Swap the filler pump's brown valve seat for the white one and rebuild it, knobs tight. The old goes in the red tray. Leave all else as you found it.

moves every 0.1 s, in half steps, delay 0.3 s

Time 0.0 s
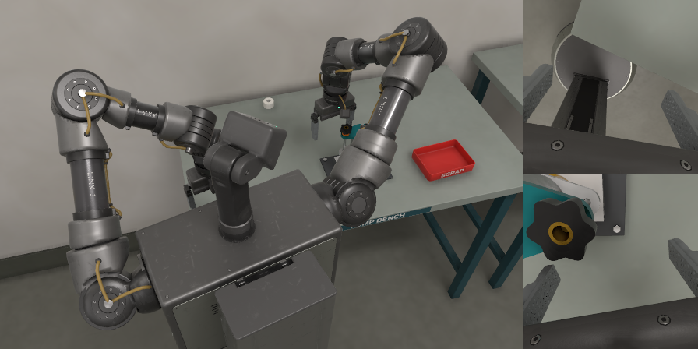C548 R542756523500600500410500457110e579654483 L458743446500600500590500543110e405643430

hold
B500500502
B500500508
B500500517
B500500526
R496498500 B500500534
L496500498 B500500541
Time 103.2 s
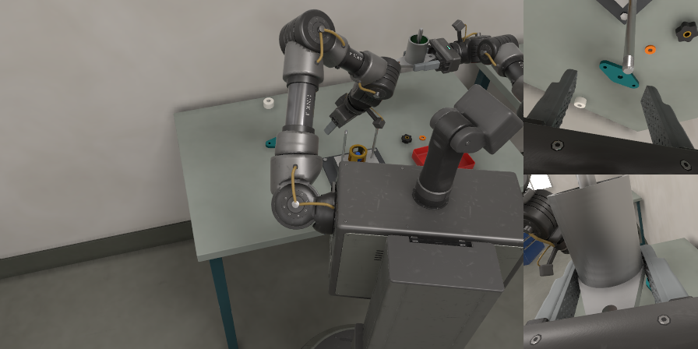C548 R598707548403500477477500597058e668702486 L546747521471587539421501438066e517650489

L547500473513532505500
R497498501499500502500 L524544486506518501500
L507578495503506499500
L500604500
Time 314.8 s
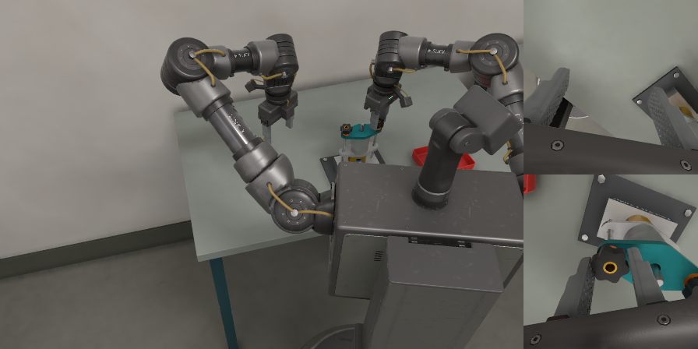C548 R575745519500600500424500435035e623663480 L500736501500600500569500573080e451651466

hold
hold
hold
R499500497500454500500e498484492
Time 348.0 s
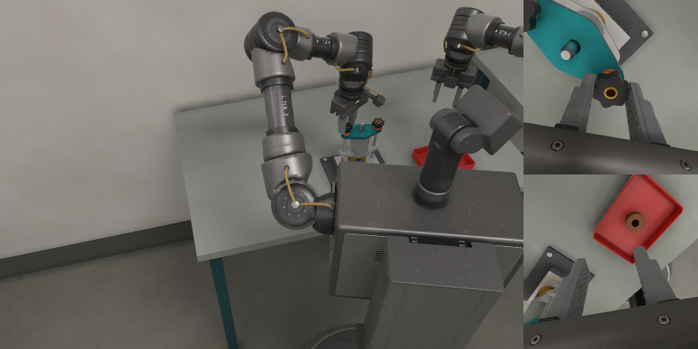C548 R625736531500600500591500458046e653653474 L550744513500600500434500425031e496652490

L500498500500386500500
L500500500500388500500e494512506
L500500500500388500500
L500498500500386500500
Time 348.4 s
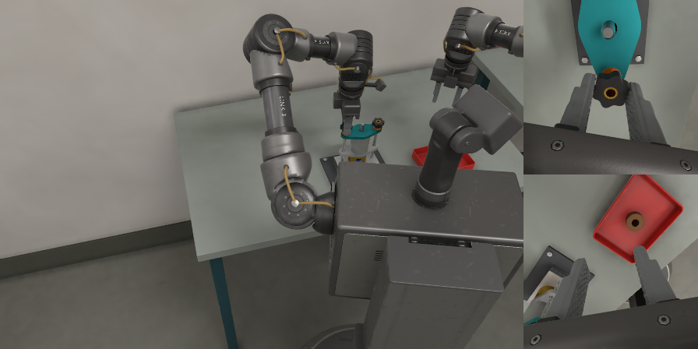C548 R625736531500600500591500458046e653653474 L550743513500600500507500400031e495654491

L500498500500410500500
L500498500500452500500
hold
hold
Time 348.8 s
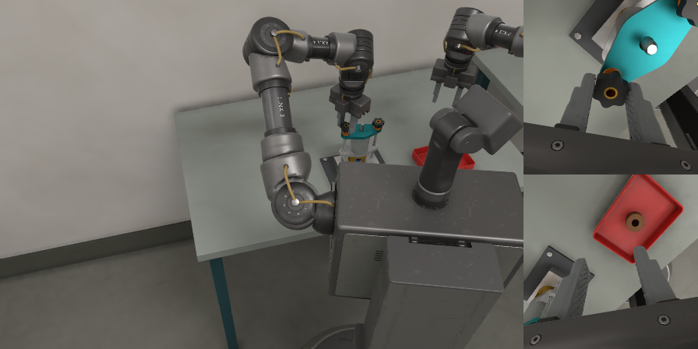C548 R625736531500600500591500458046e653653474 L550743513500600500575500434031e494657493

hold
L499486497e499476486
L493472496500502500500e497458476
L479468493501510498500e481460472
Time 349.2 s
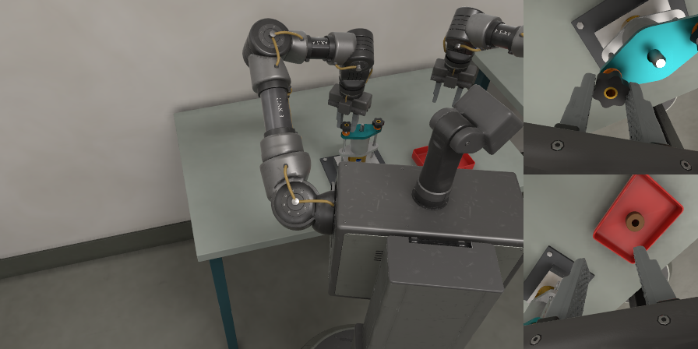C548 R625736531500600500591500458046e653653474 L550743513500600500587500452031e494658493

L461482488500518500500
L441524486500526500500
L430566487500532500500
L428600486498534499500
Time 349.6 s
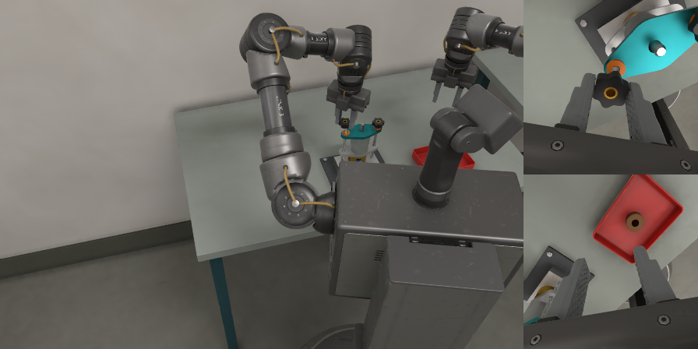C548 R625736531500600500591500458046e653653474 L548738512500600501585500448031e493652490

L429616484498534499500
L432622483500532500500
L435620485502532501500
L441618486502528501500
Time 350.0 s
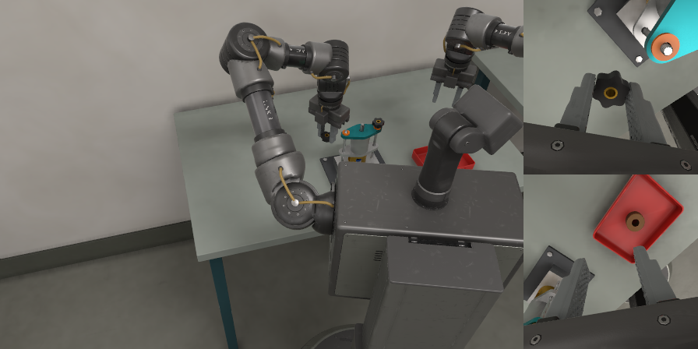C548 R624736531500600500591500458046e653653474 L532755509500600500570499428031e478662491

L451608489500524500500
L468582492500514500500
L484554496
L496524498502502501500
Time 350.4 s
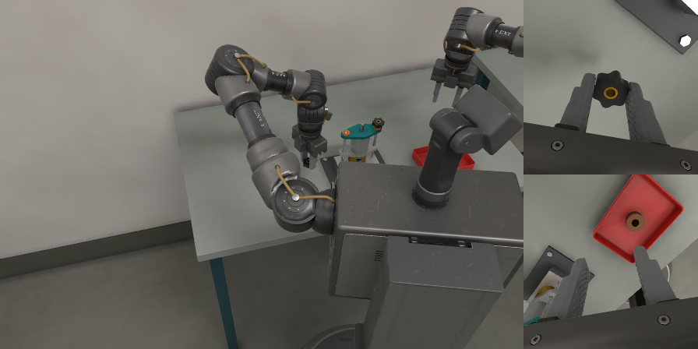C548 R625736531500600500591500458046e653653474 L521779506500600500554500416031e469679494

hold
hold
L500500500
hold
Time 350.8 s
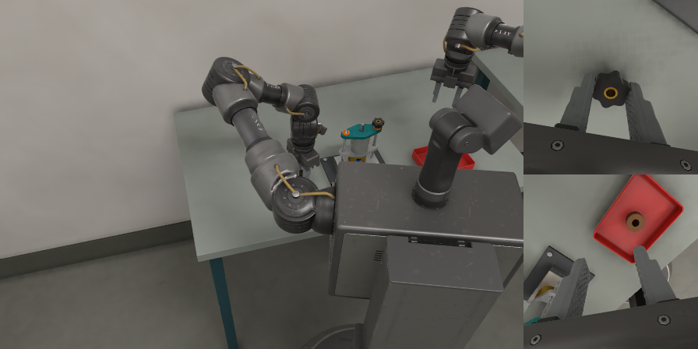C548 R625736531500600500591500458046e653653474 L519786506500600500552500414031e468684495

L500504500
L502508501e505500503
L502512501e503508504
L502514501e503514504
L500512500e495518502
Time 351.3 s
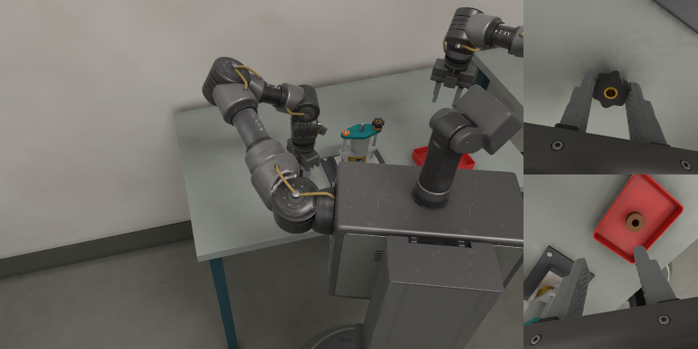C548 R625736531500600500591500458046e653653474 L519786506500600500552500414031e468685495

L500506500e497510501
L500504500500500500516
hold
hold
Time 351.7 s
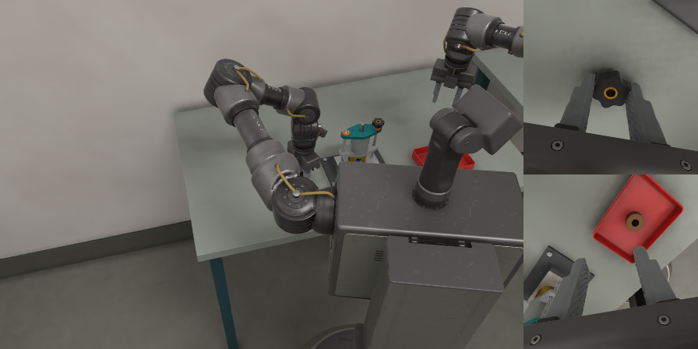C548 R625736531500600500591500458046e653653474 L519789506500600500552500414031e468687496

hold
hold
hold
L501488498
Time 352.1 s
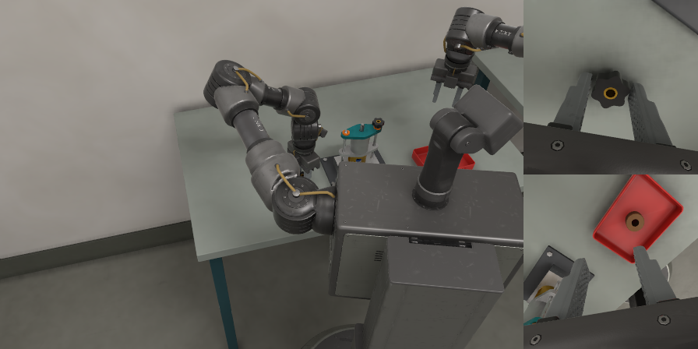C548 R625736531500600500591500458046e653653474 L519789506500600500552500414047e468688496

L500474500
L508448502500502500490
L522416505500506500500
L541390508500512500500e526420489
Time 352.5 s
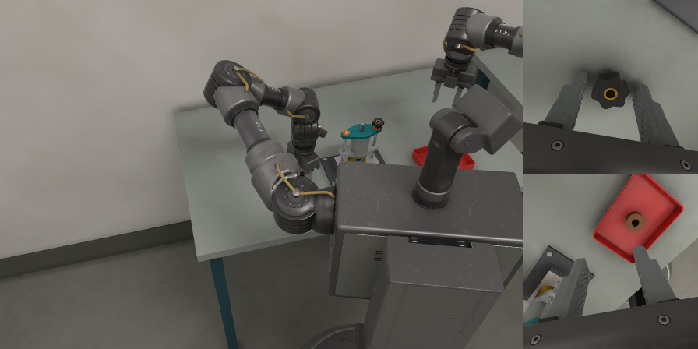C548 R625736531500600500591500458046e653653474 L519789506500600500552500414047e468687496

L560382512500516500500e544412490
L571378516500520500500e556412489
L577380517500522500500e564418487
L579390518500522500500
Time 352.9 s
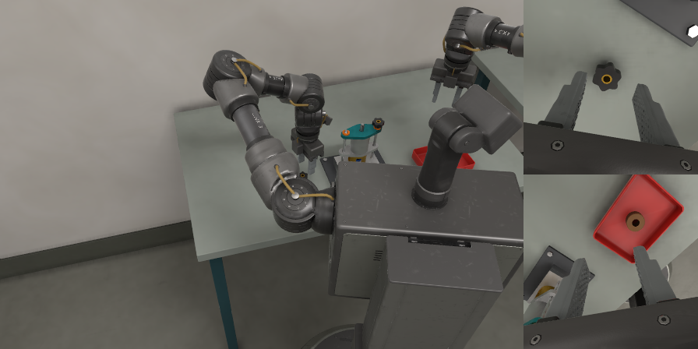C548 R624736531500600500591500458046e653653474 L524771507500600500547500412047e472672493

L582406517500524500500
L576432516500522500500
L560462512500516500500
L536486508500510500500
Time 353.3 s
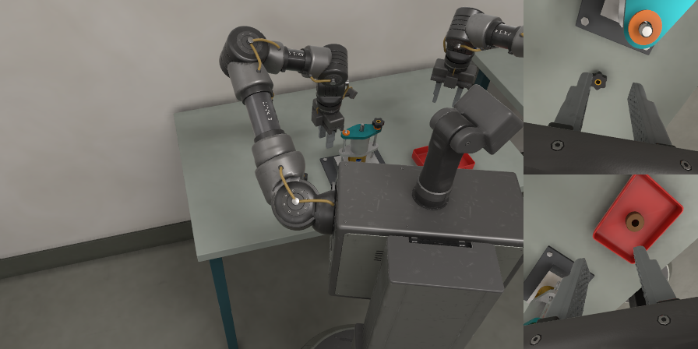C548 R625736531500600500591500458046e653653474 L538750510500600500535500406037e482660492

hold
hold
hold
L500500500
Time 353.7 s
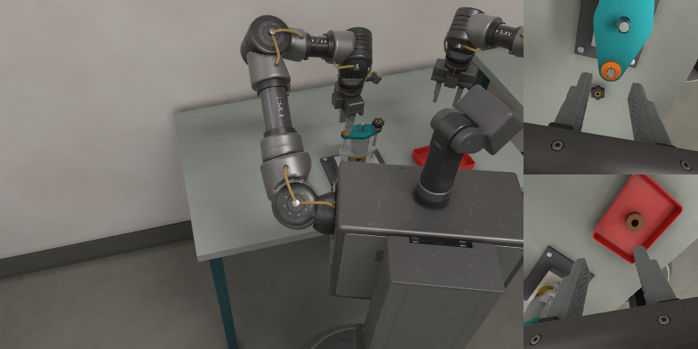C548 R625736531500600500591500458046e653653474 L550740513500600500523500403037e494654491

L502502501
L502514501
L502526501
L500532500
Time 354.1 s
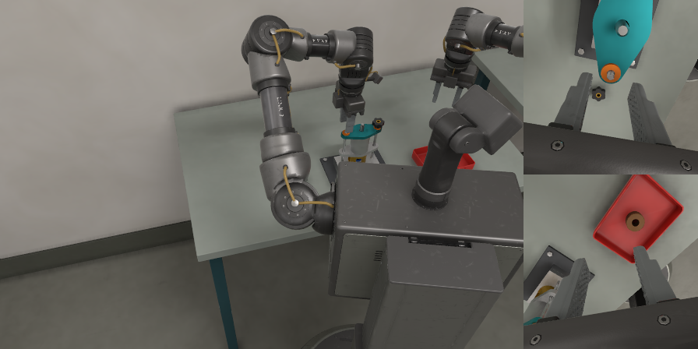C548 R624736531500600500591500458046e653653474 L550740513500600500523500403037e494654491

L500532500
L500522500
hold
hold
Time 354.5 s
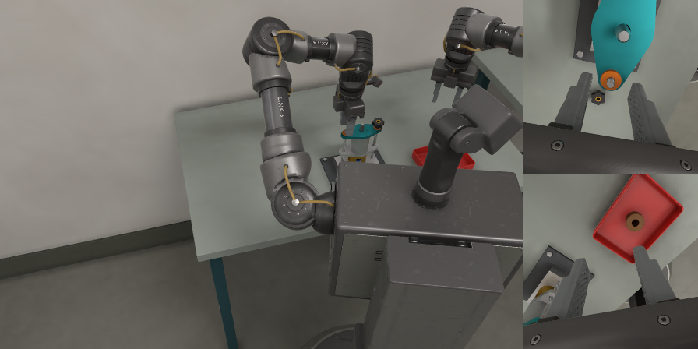C548 R625736531500600500591500458046e653653474 L551745513500600500523500403037e494657493

L499498497500500500475
hold
L500500500
hold
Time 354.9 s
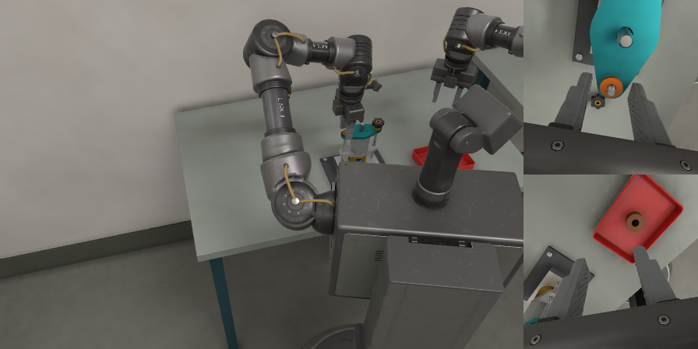C548 R625736531500600500591500458046e653653474 L551747513500600500523500403037e495659494

hold
hold
hold
hold
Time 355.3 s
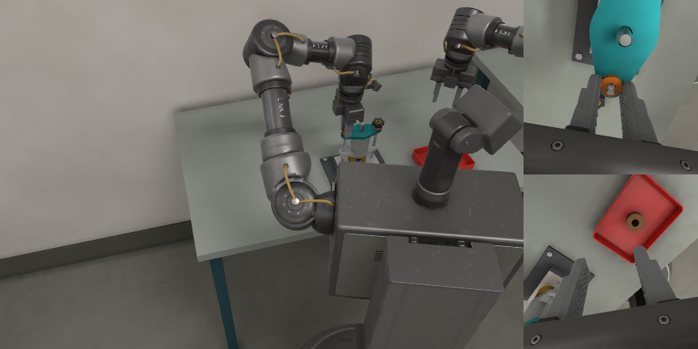C548 R625736531500600500591500458046e653653474 L551747513500600500523500403020e494659494

L498500499
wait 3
L500500500
L500502500
hold
L500502500500500500517
hold
hold
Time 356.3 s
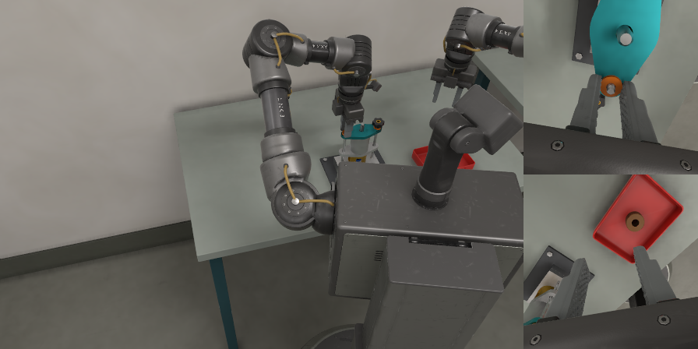C548 R625736531500600500591500458046e653653474 L550747513500600500523500403020e494659494

hold
hold
hold
hold
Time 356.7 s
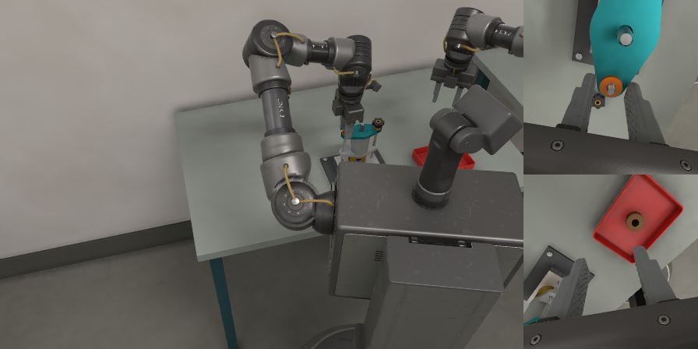C548 R625736531500600500591500458046e653653474 L550748513500600500523500403037e494659494

hold
L500484500e502484492
L498470499500498500510
L486462497500496500500
L468472492500492500500
L449504488500486500500
L437542486500482500500
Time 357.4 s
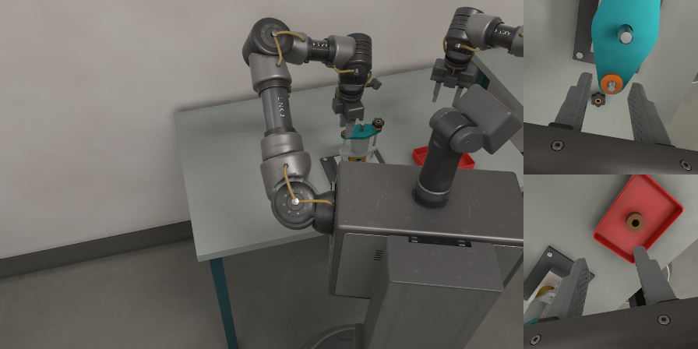C548 R625736531500600500591500458046e653653474 L550744513500600500524500403044e493656492

L431580485500480500500
L431600485500480500500e441562513
L433610484498482499500e446566512
L433612484500482500500
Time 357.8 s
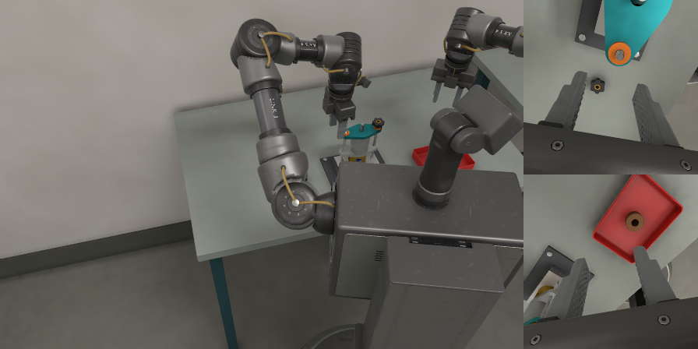C548 R625736531500600500591500458046e653653474 L541745511500600500532500405047e485658491

L438606485500482500500
L446594487500484500500
L462568491500490500500
L476542494500494500500
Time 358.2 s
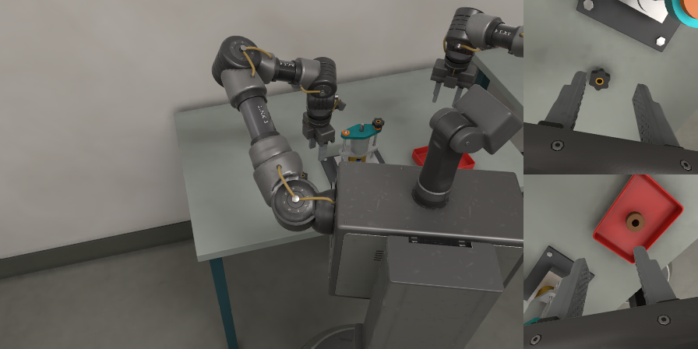C548 R625736531500600500591500458046e653653474 L528766508500600500544500410047e474671494

L490518497
hold
hold
hold
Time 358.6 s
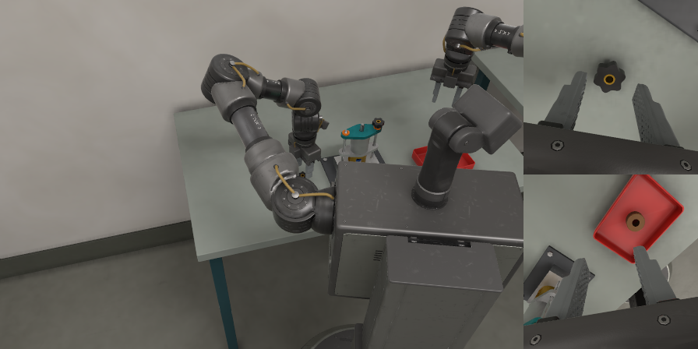C548 R624736531500600500591500458046e653653474 L519782506500600500551500414047e467683494

L500512500
L500526500
L500534500
L500532500
L500520500
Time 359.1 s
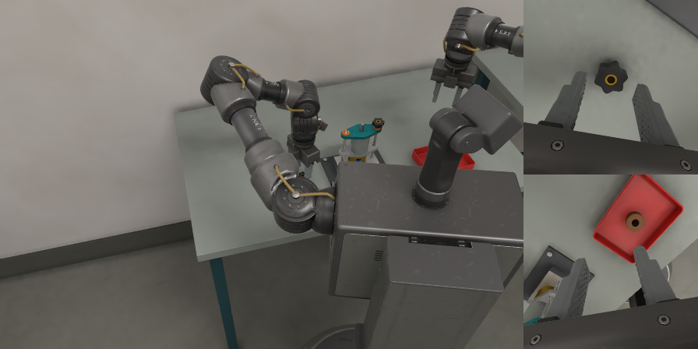C548 R625736531500600500591500458046e653653474 L519784506500600500551500414047e467685495

L501508498500500500475
L503500499
hold
hold
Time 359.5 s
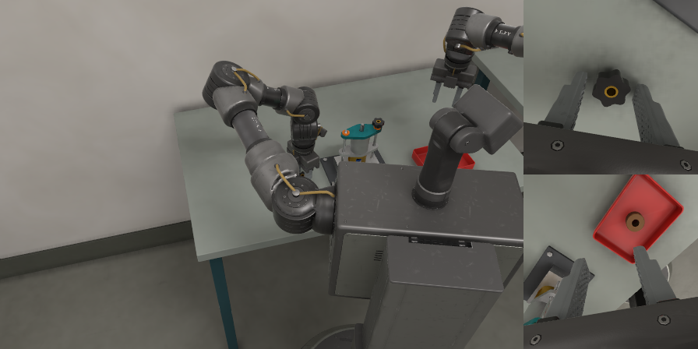C548 R625736531500600500591500458046e653653474 L519789506500600500551500414047e467688496

hold
hold
L500498500
L502484501
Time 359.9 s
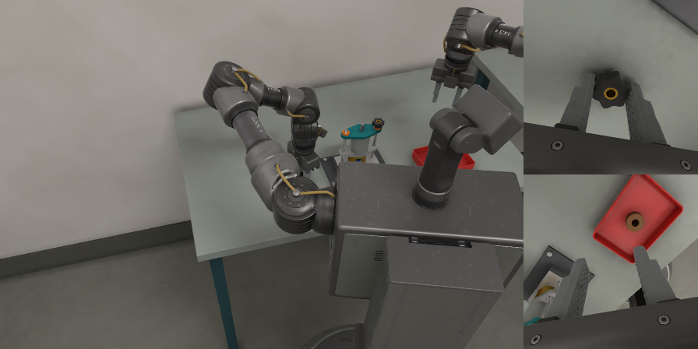C548 R625736531500600500591500458046e653653474 L519789506500600500551500414031e468688496

L504466500500498500500e505470496
L519436503500490500500e515448494
L533408506500484500500
L549388511500476500500
L557382513499472502500
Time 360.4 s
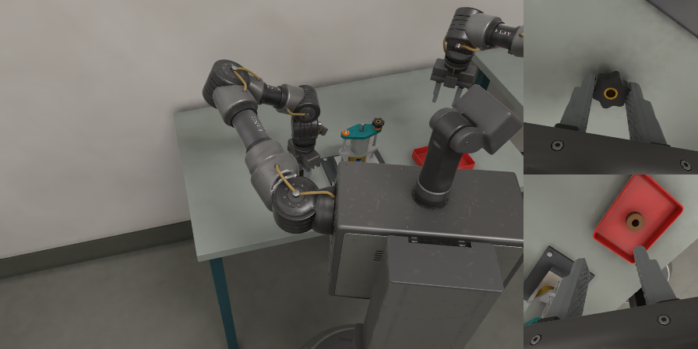C548 R625736531500600500591500458046e653653474 L519786506500600500552500414031e468686495

L563378514499470502500e552418487
L565378515500470500500e554418484
L566386513500468500500e555426482
L568396514500466500500e567422477
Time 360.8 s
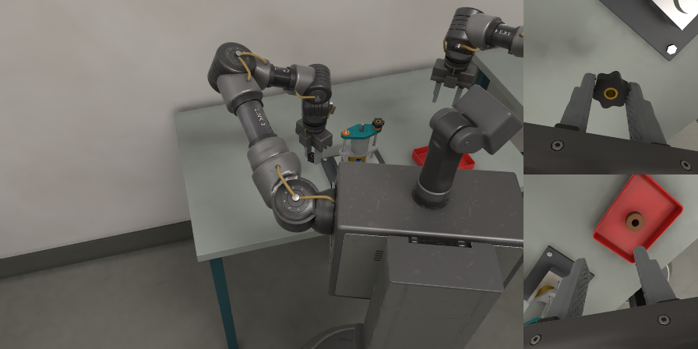C548 R625736531500600500591500458046e653653474 L528766508500600500564500423031e473672494

L568430514500468500500e569442483
L560462515500472500500e562468495
L543500509500480500500
L521518507500488500500
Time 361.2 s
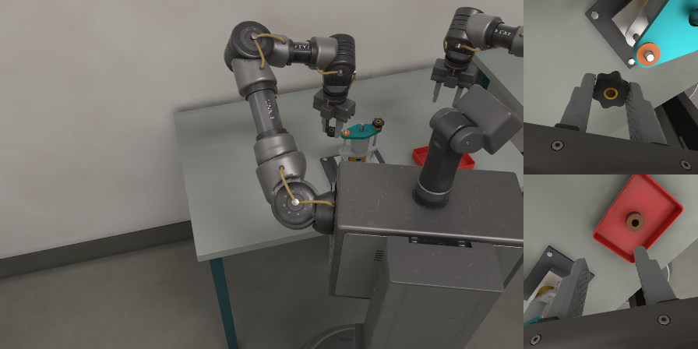C548 R625736531500600500591500458046e653653474 L543740511500600500581500442031e489652489

L505520503
hold
hold
hold
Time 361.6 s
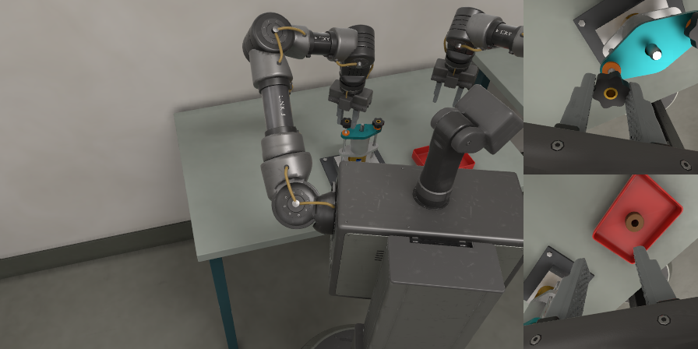C548 R625736531500600500591500458046e653653474 L550740513499600500588500453031e495653491

hold
L500508500
L500514500
L500518500
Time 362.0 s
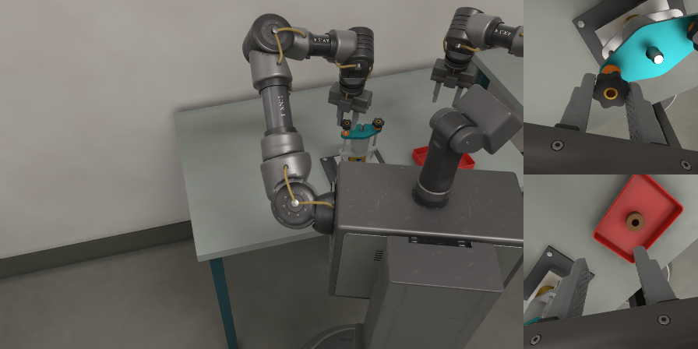C548 R625736531500600500591500458046e653653474 L550740513500600500588500453031e495653491

L500516500500508500500
L500512500500548500500
L500504500500590500500e504490493
L500504500500616500500
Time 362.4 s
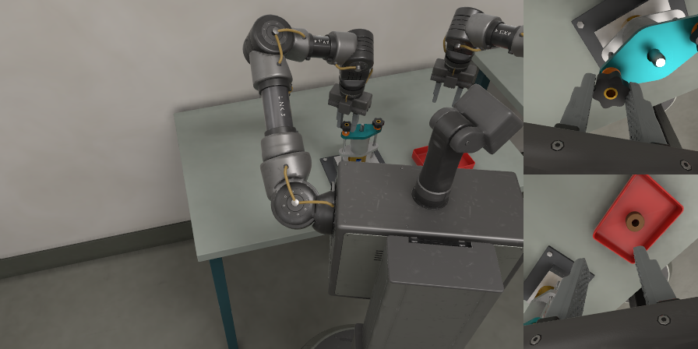C548 R625736531500600500591500458046e653653474 L550743513500600500588500452031e495655492

L500504500500624500500e507482490
L500504500500622500500
L500504500500624500500
L500504500500624500500e508484489
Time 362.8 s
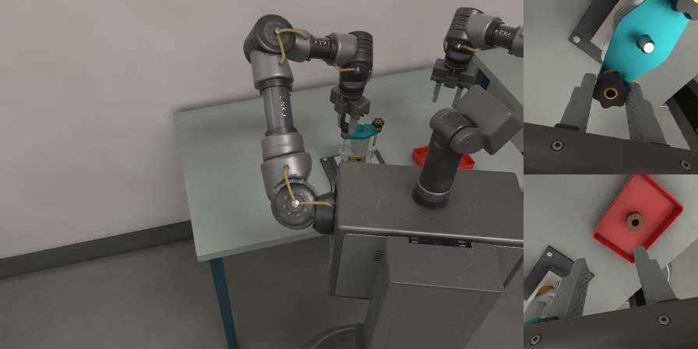C548 R625736531500600500591500458046e653653474 L550744513500600500554500416031e496654491

L500504500500624500500
L501504498500622500500
L501504498500622500500e509484491
L501504498500624500500
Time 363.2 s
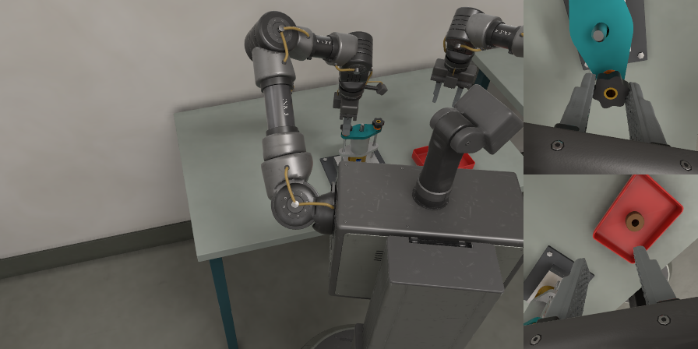C548 R625736531500600500591500458046e653653474 L550744513500600500472500404031e497650489

L501504498500622500500
L499504497500622500500e500502500
L499504497500624500500
L499504497500624500500
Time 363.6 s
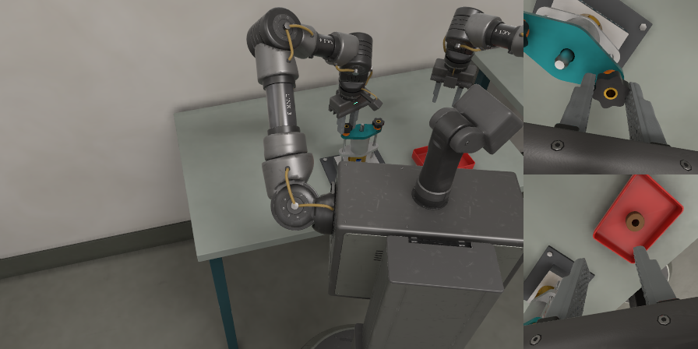C548 R625736531500600500591500458046e653653474 L550744513500600500406500466031e499646487

L498504499500624500500e499504502
L498504499500622500500
L498504499500622500500e498506504
L498504499500624500500e500504504
